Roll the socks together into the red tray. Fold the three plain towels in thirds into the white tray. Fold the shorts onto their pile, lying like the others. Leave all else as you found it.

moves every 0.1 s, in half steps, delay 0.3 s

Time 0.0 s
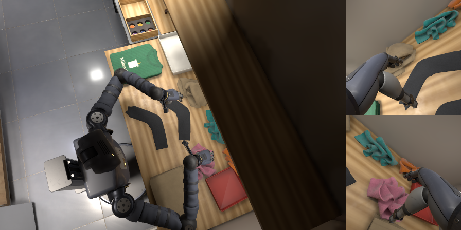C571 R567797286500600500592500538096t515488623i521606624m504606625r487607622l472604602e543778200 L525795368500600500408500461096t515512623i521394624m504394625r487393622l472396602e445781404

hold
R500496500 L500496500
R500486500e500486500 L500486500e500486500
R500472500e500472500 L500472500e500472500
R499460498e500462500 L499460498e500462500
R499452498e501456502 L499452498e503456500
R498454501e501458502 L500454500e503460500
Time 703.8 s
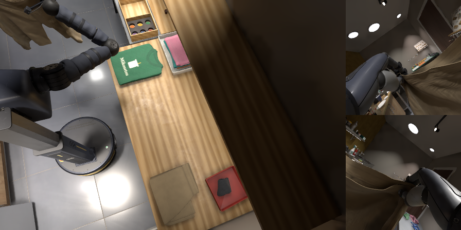C571 R346706484463567564467426558000t519549620i521561627m504550623r487549622l473551610e436739421 L279706464497567574503574433000t509447618i522448625m503439628r488451622l472449609e212687369

B443500498
B451500498
B462500498
B474500498
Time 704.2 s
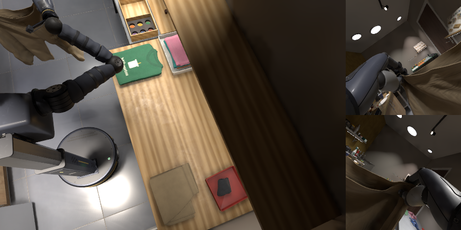C571 R354706457463567565467425558000t519549620i521561627m504550623r487549622l473551610e444739395 L288706438497567574503574433000t509447618i522448625m503439628r488451622l472449609e220687344

B487500499
B497500497
B501500494
B500500488
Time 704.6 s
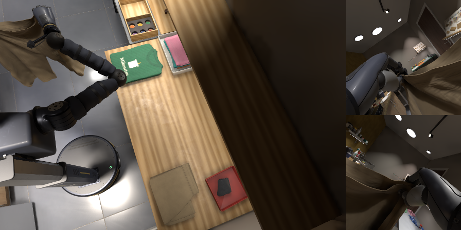C571 R360705439463566565467425557000t519549620i521561627m504550623r487549622l473551610e449739378 L293705420497566575502575434000t509447618i522448625m503439628r488451622l472449609e225687327

B499501481
R503494492500500500500 B498501473
R506496495 L505496496500502500500 B498501466
B497501460
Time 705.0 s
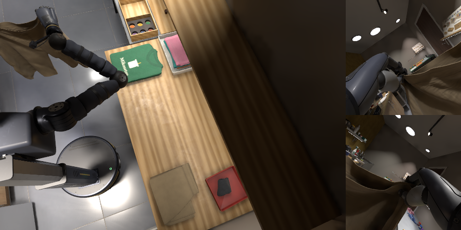C571 R363706440465567565468426559000t519549620i521561627m504550623r487549622l473551610e451739375 L296706423499567574501574433000t509447618i522448625m503439628r488451622l472449609e226687330

B497501454
B497501448
R502498496 B497501442
L503498497 B497501437
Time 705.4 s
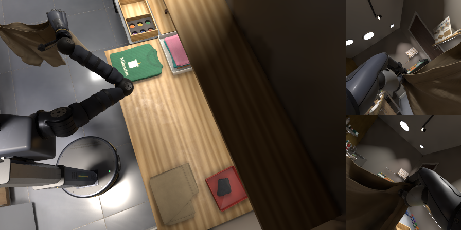C571 R379705437471567569474426562000t519549620i521561627m504550623r487549622l473551610e460739363 L310706426507567574494574433000t509447618i522448625m503439628r488451622l472449609e231687340

B497501433
B496501429
B496501426
R500498497 B496501423
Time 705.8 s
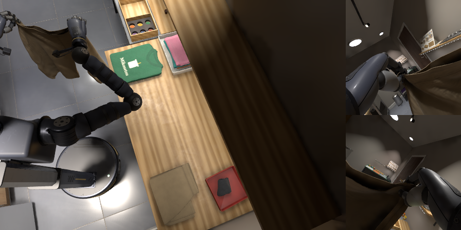C571 R405706428483567572485426565000t519549620i521561627m504551623r487549622l473551610e472739342 L336706429519567572483574435000t509447618i522448625m503439628r488451622l472449609e243687359

B496501420
L500498497 B495501418
R500498497 B495501416
B496501415
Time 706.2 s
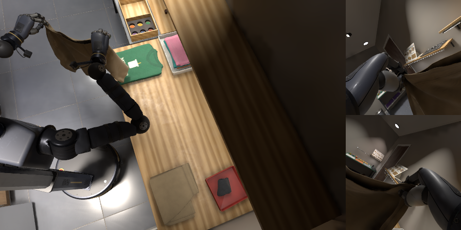C571 R436706411499567574500426567000t519549620i521561627m504551623r487549622l473551610e483739312 L369706427535567566469574441000t509447618i522448625m503439628r488451622l472449609e263687379

B496501415
B496501415
B496501416
B496501417
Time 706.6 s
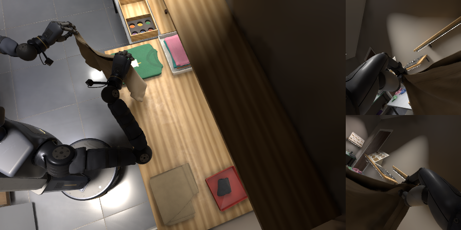C571 R465706383518567572516426565000t519549620i521561627m504550623r487549622l473551610e486739275 L404706416550567555455574450000t509447618i522448625m503439628r488451622l472449609e290687395

B496501419
B496501421
B496501424
B496501427
